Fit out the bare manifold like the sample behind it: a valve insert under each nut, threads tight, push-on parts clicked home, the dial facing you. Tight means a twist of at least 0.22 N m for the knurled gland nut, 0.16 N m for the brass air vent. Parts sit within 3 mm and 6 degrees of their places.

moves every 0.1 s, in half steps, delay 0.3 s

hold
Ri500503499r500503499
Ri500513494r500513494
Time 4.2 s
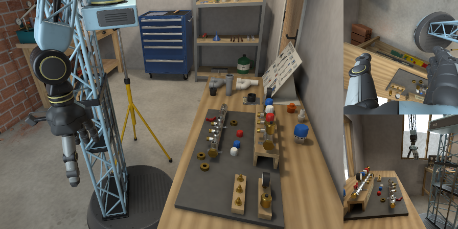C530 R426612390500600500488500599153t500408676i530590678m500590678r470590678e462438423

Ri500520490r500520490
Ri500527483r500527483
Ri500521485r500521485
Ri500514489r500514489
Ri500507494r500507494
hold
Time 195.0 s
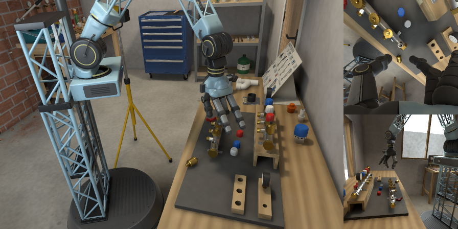C530 R534627458500600500553500415045t500465676i530624657m500533678r470624657e482475520

R499500502502394501500e480492459
R500500500500392500500
R499500502501392498500
R499500502501392498500
R498500499500392500500
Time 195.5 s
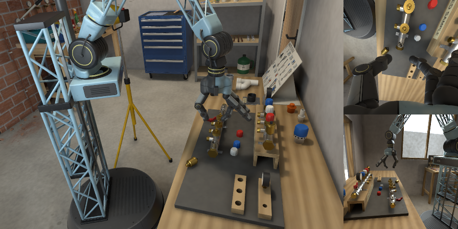C530 R534627458500600500599500485045t500465676i530624657m500533678r470624657e476471508

R499500502500392500500
R499500502500392500500e482498463
R498500499502398501500
R500500500502406501500
R500500500500424500500
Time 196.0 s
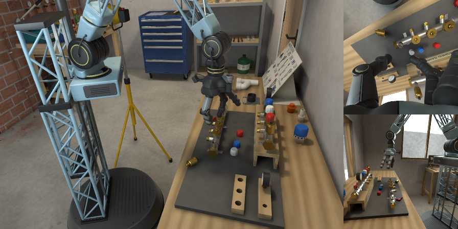C530 R534627459500600500561500579045t500465676i530624657m500533678r470624657e470469497

R498500499501446498500
R499506502501470498500
R499520502500488500500
R502534501
R500544500
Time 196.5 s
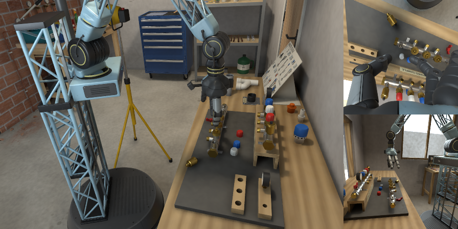C530 R534627459500600500497500600045t500465676i530624657m500533678r470624657e466469489

R498548499
R498548499
R500546500
R500548500
R499546502
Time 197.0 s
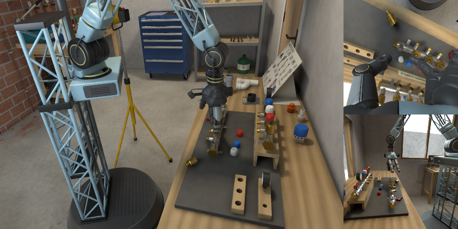C530 R534637459500600500495500600045t500465676i530624657m500533678r470624657e471473486

R499540502
R500526500
R500512500
hold
hold
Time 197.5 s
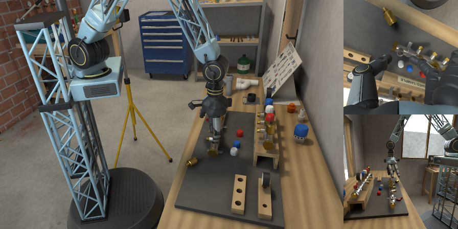C530 R534648459500600500495500600045t500465676i530624657m500533678r470624657e478480483

hold
R500502500t500504500m500497500
Rt500505500m500495500
Rt500505500m500495500
Rt500505500m500495500
Rt500505500m500495500
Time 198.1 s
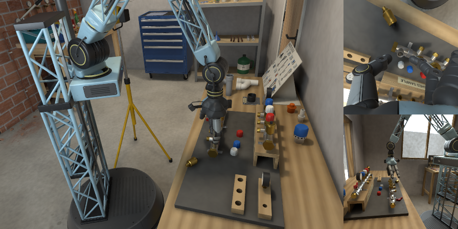C530 R534649459500600500495500600044t500465676i530624657m500532678r470624657e479481482

Rt500505500m500495500
Rt500505500m500495500
R500500500500502500500t500505500m500495500
R500500500500512500500t500505500m500495500
R500500500500528500500t500505500m500495500
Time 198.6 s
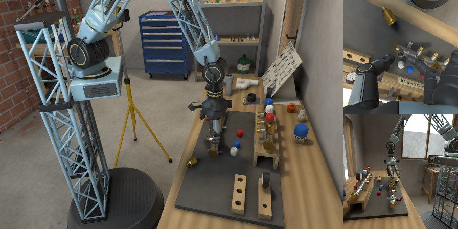C530 R534649459500600500495500600029t500473676i530624657m500525678r470624657e479481482

R502500501500552500500t500505500m500495500e514500529
R502500501500574500500t500505500m500495500
R502500501500594500500t500505500m500495500
R501500498500608500500t500505500m500495500
R501500498500614500500t500505500m500495500
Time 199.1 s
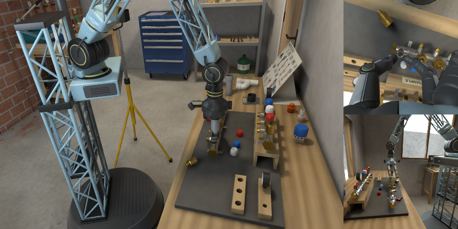C530 R534649459500600500515500599015t500480676i530624657m500517678r470624657e480481485

R500500500499614502500t500505500m500495500e528508557
R500500500499612502500t500505500m500495500
R500500500500612500500t500501500m500499500
R501500498500614500500t500504498i500498501m500493497r500498501e527512556
R500500497500614500500t500509496i500494505m500486493r500495504
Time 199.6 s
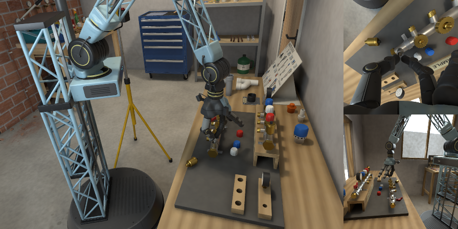C530 R534649459500600500588500547000t500487676i530624657m500510678r470624657e486482496

R500500500499610502500i500493506m500485493r500493506
R498500499499608502500t500503499i500492506m500495498r500492506
R498500499500608500500i500492506m500496499r500492506
R500500500500608500500t500502499i500492506r500492506e527522556
R500500500500606500500t500502499i500493505m500496498r500493505
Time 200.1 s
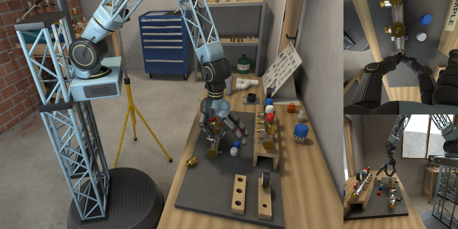C530 R534649458500600500587500451000t500489675i530620661m500508677r470620661e493486510

R499500502499604502500i500496502m500496498r500496502
R497502500499602502500t500502499i500499500r500499500
R497500500500600500500
R499500502500600500500i500502499r500502499e520530548
R500500500500600500500
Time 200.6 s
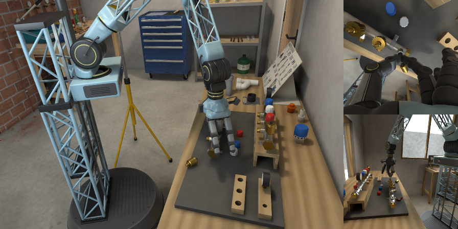C530 R534649458500600501511501401000t500489676i530608669m500508678r470608669e499491523

R500502503499598502500t500502499
R499500502499596502500
R498500499500594500500t500501499e519534543
R498500499500592500500
R500502500500588500500m500497499
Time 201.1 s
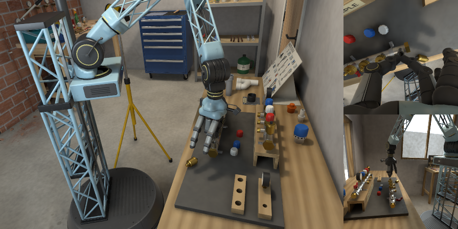C530 R534649458500600501429500429000t500488676i530610668m500508678r470610668e504499535

R499500502499574502500
R500500500500552500500t500502499
R500500500500528500500
R500500500500512500500
hold
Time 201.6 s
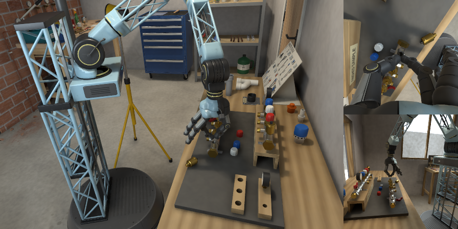C530 R533649458500600500400500499000t500488675i530610668m500508678r470610668e508506544

hold
hold
Rt500499500i500502499m500500499r500502499
R500498500t500489501i500507495m500511501r500507495
Rt500480501i500512491m500521501r500512491
R500496500t500479500i500512491m500522500r500512491
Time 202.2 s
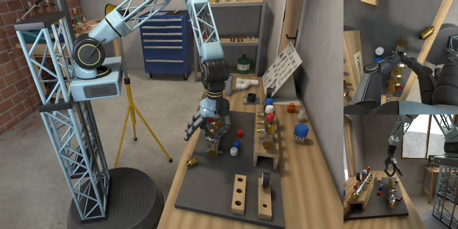C530 R534650459500600500401500513000t500488675i530610668m500508678r470610668e508507545

R500484500t500486500m500515500
R500470500500498500500
R498462499500488500500i500501499e486480510
R498464499500476500500m500500499r500502498
R495474497504448501500m500499500
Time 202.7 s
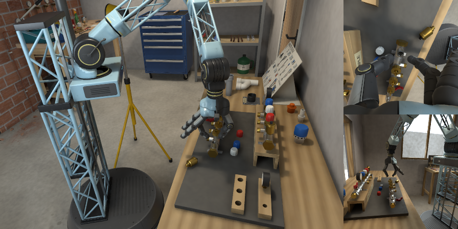C530 R534648459500600500401500513039t500468676i530624658m500530678r470624658e508507545

R489486495509424501500
R481498489512408504500t500501500r500503497
R478504489514404508500e497482439
R474512489516400512500e507500446
R469520485517394517500
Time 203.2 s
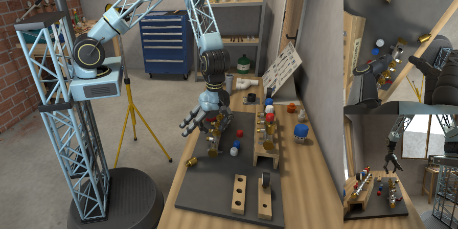C530 R532641458499600503402500479043t500466676i530623658m500531678r470623659e504499542

R463532483515390520500m500501500
R462538485510388524500
R460548487505390523500
R460558487499392522500e521534522
R465560487497402515500e516528526
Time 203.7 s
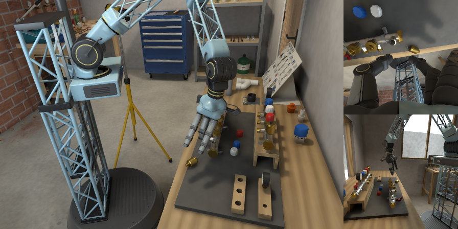C530 R525645455482598508457500410042t500466676i530623658m500531678r470622659e505499528

R471554492496418509500
R479540495497442505500
R486526495498464503500
R495516497497478500500
R498510499498488499500
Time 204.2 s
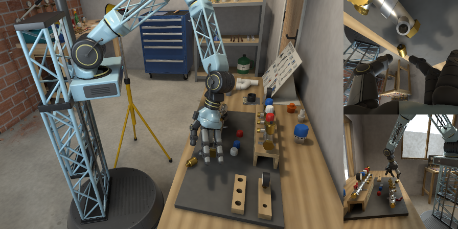C530 R516657451468594487538501407042t500467676i530623658m500532678r470622659e509505530

R497504500
R498500499500498500500
R500500500
hold
hold
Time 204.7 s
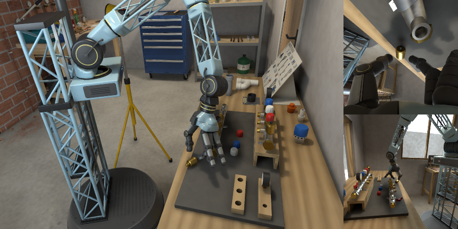C530 R514663450471593478561500421042t500467676i530623658m500532678r470622659e509506531

R497506498
R495516494
R491528491
R490536490
R489536492
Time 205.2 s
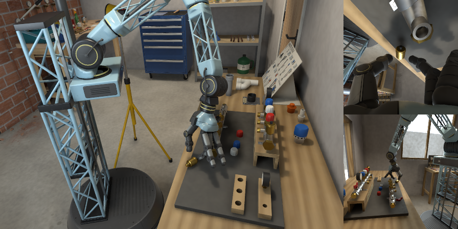C530 R513663450471593478561500421042t500467676i530623658m500532678r470622659e509506531

R491532491
R493522495
hold
hold
hold
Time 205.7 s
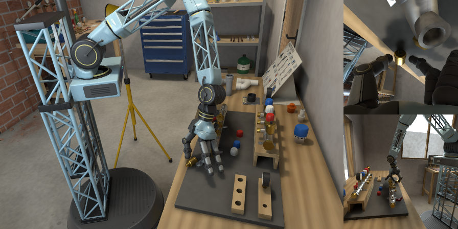C530 R511671448471593478561500421042t500467676i530623658m500532678r470622659e513511527

R500500500500498500500t500501500m500499500r500502498
Rt500504500m500496500
R500502500t500505500m500494500
Rt500505500m500494500r500503497
Rt500505500m500494500
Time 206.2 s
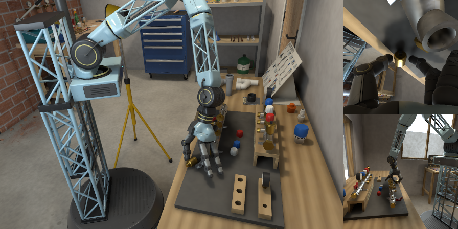C530 R511672448471593478561500421042t500467676i530623658m500532678r470622659e513512526

Rt500505500m500494500
Rt500505500m500498500
Rt500504499i500501499m500493498r500503497
Rt500509497i500498502m500483494r500500499
Rt500515494i500494505m500474489r500496503
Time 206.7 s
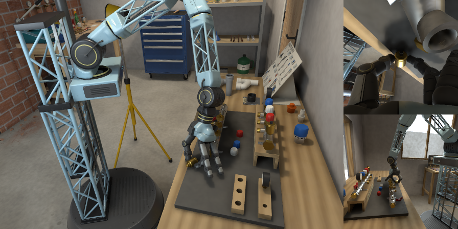C530 R511673448471593477562500421030t500472676i530623658m500525679r470621660e513512526

R500498500t500511496i500491507m500480493r500494505
R500486500501496498500t500506498i500490507m500488496r500494504
R500474500502490497500i500494505r500496503
R503462502509472491500i500498501r500497502e466442479
R507458505516456487500r500495503e447418447
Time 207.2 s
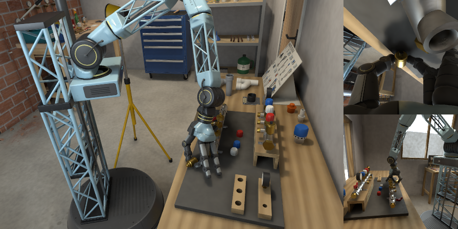C530 R511673448471593477562500421026t500475676i530616665m500524678r470614666e513512526

R509458504522452483500t500509497i500498501m500486495r500498502e431408414
R510464503524460483500t500511496i500495503m500483494r500497502e428418395
R512468504526466484500t500512496i500494503m500480493r500496502e429434393
R514470505529470484500t500514495m500478491r500497502e432446395
R515470503533470484500t500515494i500496502m500475490r500498501e436460401
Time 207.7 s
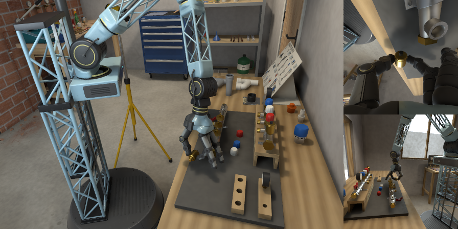C530 R513663449487597482582501443027t500474676i530607670m500524678r470607671e503497516

R518470503536470484500t500516494i500495502m500474490r500498501e445474407
R520472502539470486500i500495502r500499500e459492419
R525470503545468488500i500496502r500498501e469506419
R527470504550466489500i500497501r500497501e478522411
R529472504556464490500e488538406
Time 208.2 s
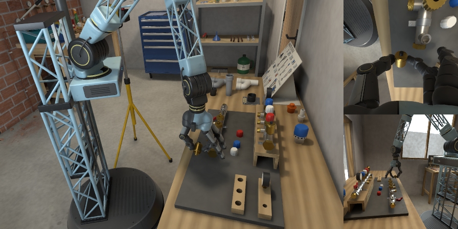C530 R517656450502600506595500469026t500475675i530599675m500523678r470603673e488485492

R531474505556464493500r500497501
R533478506557462499500r500496502
R533480506557462503500
R533484506557460509500
R534488507555460512500
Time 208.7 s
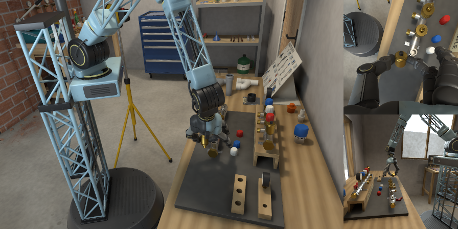C530 R524649453500588548600500500025t500475675i530594676m500523678r470599675e483491472

R532492510551458514500e537628433
R531496512546458515500e538630446
R526502509539456518500
R526510511531452519500
R520516514521456515500
